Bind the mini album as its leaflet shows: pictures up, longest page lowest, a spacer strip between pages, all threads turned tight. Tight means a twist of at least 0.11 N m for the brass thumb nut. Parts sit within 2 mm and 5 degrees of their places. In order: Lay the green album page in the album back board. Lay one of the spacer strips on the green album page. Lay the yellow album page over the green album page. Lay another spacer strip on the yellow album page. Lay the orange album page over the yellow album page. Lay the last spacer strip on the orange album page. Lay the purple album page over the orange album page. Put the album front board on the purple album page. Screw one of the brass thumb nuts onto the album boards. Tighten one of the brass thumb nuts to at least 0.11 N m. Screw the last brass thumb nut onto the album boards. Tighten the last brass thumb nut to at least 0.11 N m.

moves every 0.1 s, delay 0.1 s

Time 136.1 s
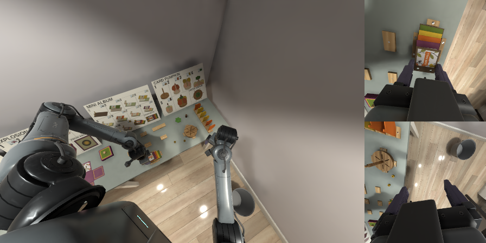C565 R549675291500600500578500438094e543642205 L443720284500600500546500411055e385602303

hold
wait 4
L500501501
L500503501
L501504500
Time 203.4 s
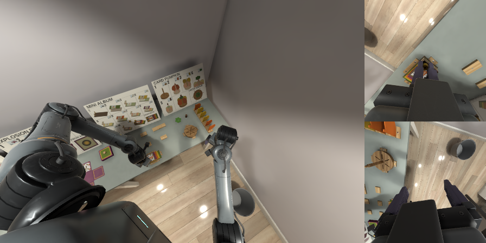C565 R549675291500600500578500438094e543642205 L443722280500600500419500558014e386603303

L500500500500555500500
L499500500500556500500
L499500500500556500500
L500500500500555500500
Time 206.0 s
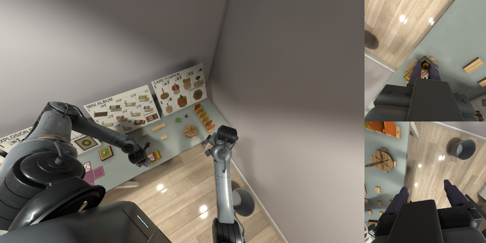C565 R549675291500600500578500438094e543642205 L443722280500600500410500544022e386603303

L500500500500445500500
L500500500500445500500
L500500499500445500500
L500500499500445500500
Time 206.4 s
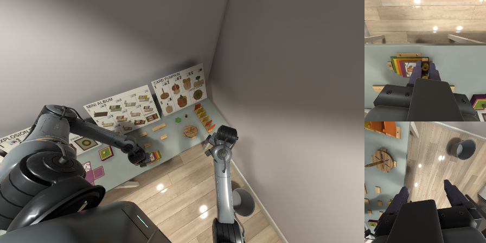C565 R549675291500600500578500438094e543642205 L443722280500600500408500462022e384604301

L500500500500445500500
L500500500500444500500e498501497
L500500500499444500500
L500500501500445500500
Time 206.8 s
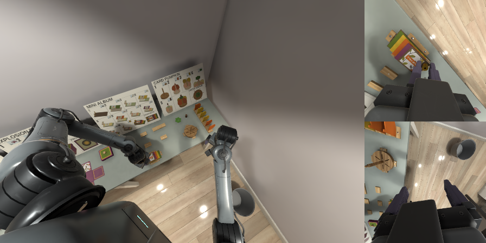C565 R549675291500600500578500438094e543642205 L443722279500600500468500405022e383605299

L500500500500445500500
L501500499500445500500
L500500500500445500500
L500500500500445500500
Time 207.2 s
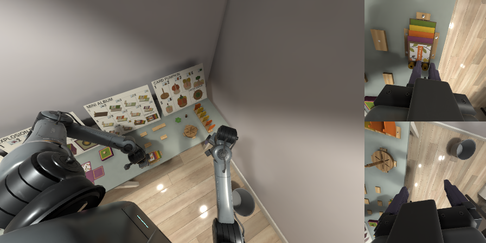C565 R549676291500600500578500438094e543642205 L443722279500600500549500413022e381606296

L500500500500445500500
L500500500500444500500e497502495
L500500500500444500500
L500500500500458500485
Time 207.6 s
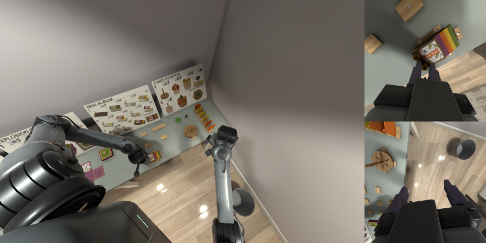C565 R549676291500600500578500438094e543642205 L443722279500600500598500479022e379608293

L500500500500480500500
hold
hold
hold
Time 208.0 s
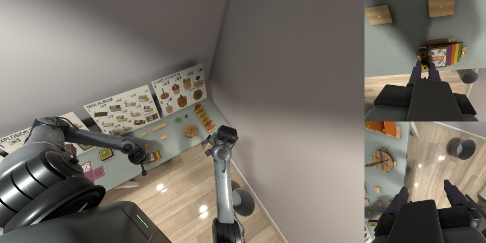C565 R549675291500600500578500438094e543642205 L443722280500600500598500518022e379608291

hold
hold
hold
L500500500500513500500
L500500500500535500500
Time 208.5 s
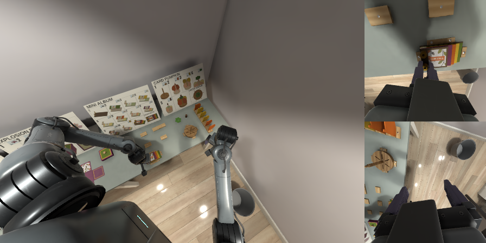C565 R549675291500600500578500438094e543642205 L443722280500600500598500518014e379608291

L500500500500550500500
L500500500500554500500
L500500500500555500500
L500500500500556500500
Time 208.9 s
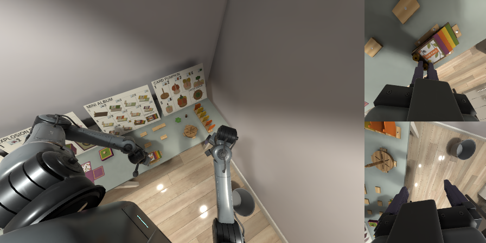C565 R549675291500600500578500438094e543642205 L443722280500600500588500453014e380607294

L500500500500556500500
L500500500500555500500
L500500500500555500500e506496509
L500500500500555500500
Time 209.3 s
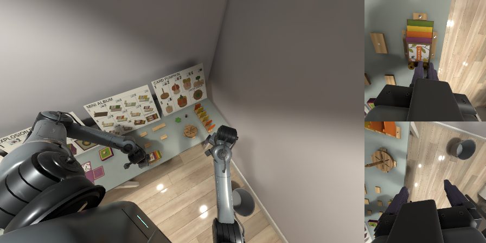C565 R549676291500600500578500438094e543642205 L443722280500600500524500403014e381606296

L500500500500555500500
L500500500500556500500
L500500500500556500500
L500500500500555500500
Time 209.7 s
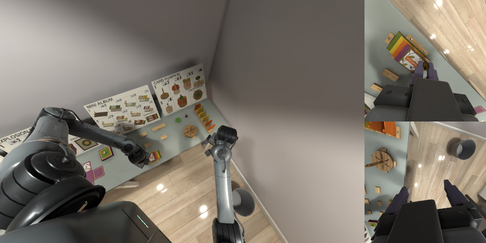C565 R549676291500600500578500438094e543642205 L443722280500600500443500418014e383605300

L500500500500555500500
L500500500500555500500
L500500500500556500500
L500500500500556500500
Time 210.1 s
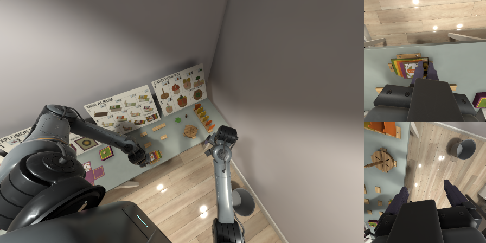C565 R549676291500600500578500438094e543642205 L443722279500600500401500488014e385604302

L500500500500555500500
L500500500500555500500e506497508
L500500500500556500500
L500500500500555500500
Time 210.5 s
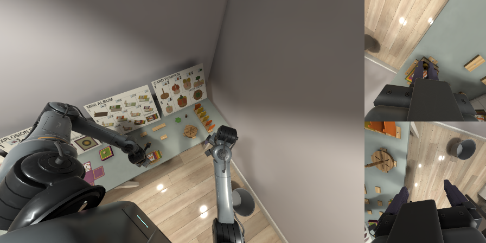C565 R549676291500600500578500438094e543643205 L443722279500600500425500567014e387603304

L500500500500555500500
L500500500500555500500
L500500500500556500500
L500500500500556500500
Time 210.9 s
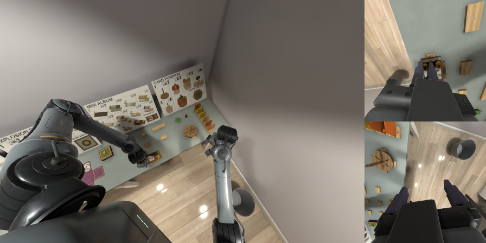C565 R549675291500600500578500438094e543642205 L443722280500600500500500600014e389602306

L500500500500543500500
L500500500500520500500
hold
hold
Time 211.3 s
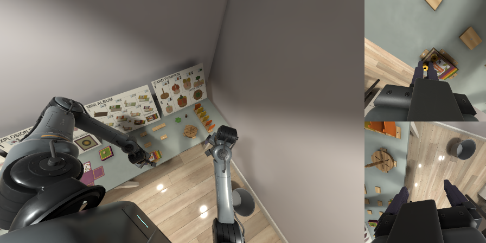C565 R549675291500600500578500438094e543642205 L443722280500600500557500582014e390601308

L500500500500500500510
L500500500500500500508
hold
hold
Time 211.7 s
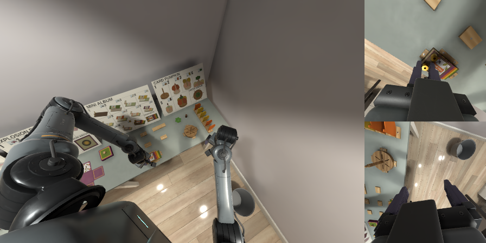C565 R549675291500600500578500438094e543642205 L443722280500600500557500582024e390601308

L500500500500496500500
L500500500500476500500
L500500500500456500500
L500500500500447500500
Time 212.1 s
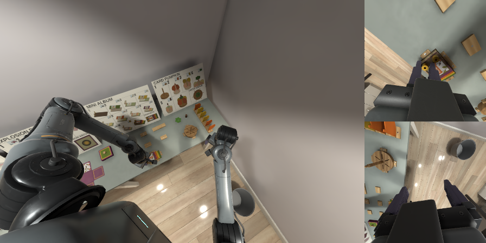C565 R549675291500600500578500438094e543642205 L443722280500600500535500594022e390601307

L500500500500445500500e497501497
L500500500500444500500
L500500500500444500500
L500500500500445500500
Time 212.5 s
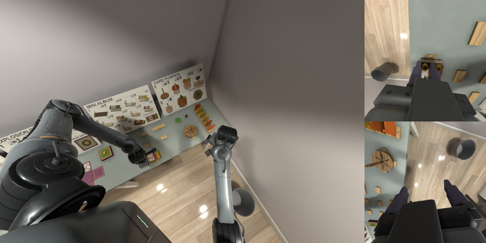C565 R549675291500600500578500438094e543642205 L443722280500600500453500588022e388602305

L500500500500445500500
L500500500500445500500
L500500500500445500500
L500500500500445500500
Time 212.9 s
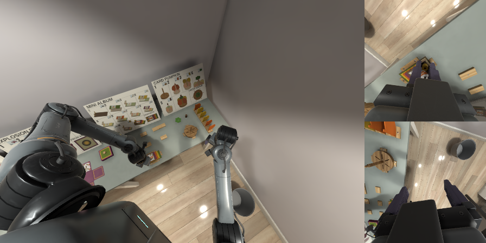C565 R549675291500600500578500438094e543642205 L443722279500600500403500524022e386603303

L500500500500444501500
L500500500500444501500
L501500500500445500500e498501497
L500500500500445500500
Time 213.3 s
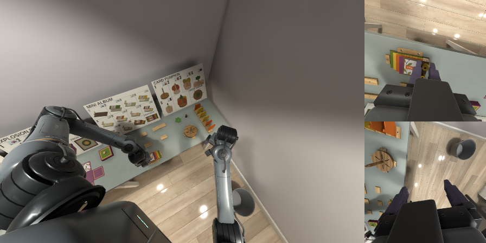C565 R549675291500600500578500438094e543642205 L443722279500600500418500443022e384604300

L500500501500445500500
L500500499500445500500
L500500499500444500500
L500500500500445500500
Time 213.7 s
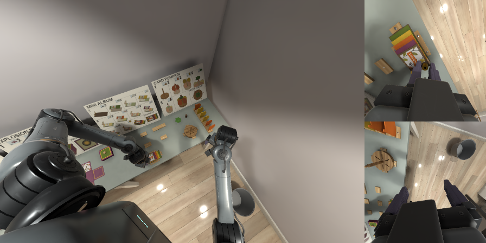C565 R549676291500600500578500438094e543642205 L443722280500600500477500403022e383605298

L500500501500445500500
L500500500500445500500e498502496
L500500500500445500500
L501500500500444500500
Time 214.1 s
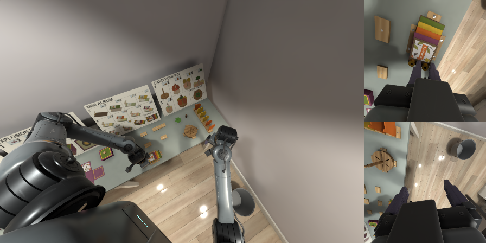C565 R549676291500600500578500438094e543642205 L443722279500600500566500425022e381606296

L500500499500444500500
L500500500500445500500
L500500500500449500485
L500500500500468500500
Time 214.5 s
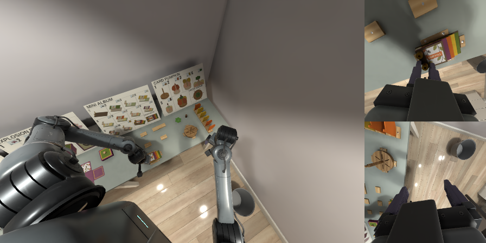C565 R549676291500600500578500438094e543642205 L443722280500600500600500499022e379608292

hold
L500500501500499500500
hold
hold
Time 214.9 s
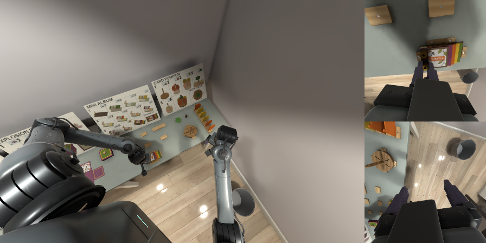C565 R549676291500600500578500438094e543642205 L443722279500600500598500518014e378609291

L500500500500504500500
L500500500500523500500
L500500500500544500500
L500500500500554500500e505496511
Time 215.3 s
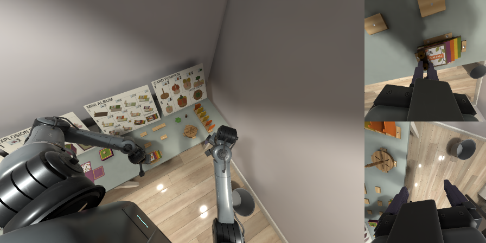C565 R549676291500600500578500438094e543642205 L443722279500600500600500493014e379608291

L500500500500555500500
L500500500500555500500
L500500500500555500500
L500500500500556500500
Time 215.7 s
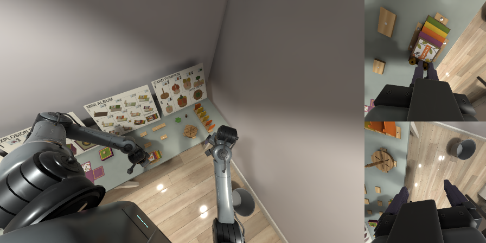C565 R549675291500600500578500438094e543642205 L443722279500600500562500421014e381607295

L500500500500556500500
L500500500500555500500
L500500500500555500500
L500500500500555500500
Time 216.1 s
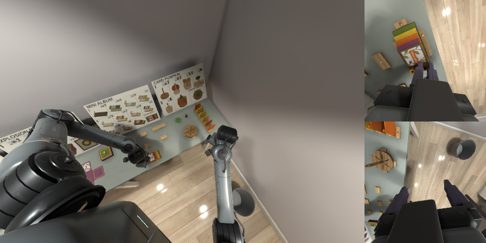C565 R549675291500600500578500438094e543642205 L443722280500600500482500402014e382605298

L500500500500555500500e506496508
L500500500500555500500
L500500500500556500500
L500500500500556500500
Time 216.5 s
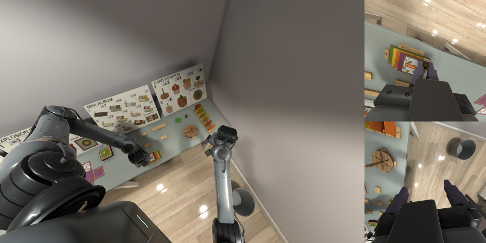C565 R549676291500600500578500438094e543642205 L443722280500600500414500448014e384604301

L500500500500555500500
L500500500500555500500
L500500500500556500500
L500500500500556500500
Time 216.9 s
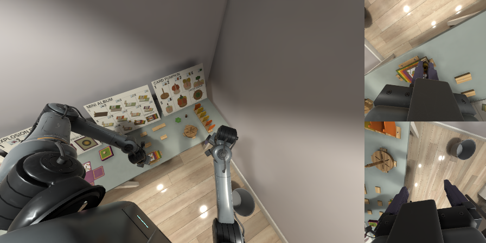C565 R549676291500600500578500438094e543642205 L443722280500600500402500519014e386603303

L500500499500556500500
L500500499500556500500
L500500500500556500500e506497507
L501500500500556500500
